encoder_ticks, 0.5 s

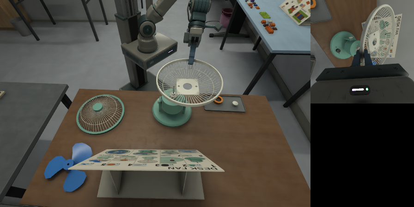R joints -56 44 -94 109 38 35 100, 574 -178 1021, 40 -57 -71, 41 -59 70, 11. Torso joints 394. Base. Camera 873 -643 1430, -46 39 -79, 68 74 -3
1406,2546,982,3284,2479,2445,3185,11,394,0,0,2048

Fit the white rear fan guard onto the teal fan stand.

1341,2542,924,3390,2476,2398,3175,0,394,0,0,2048
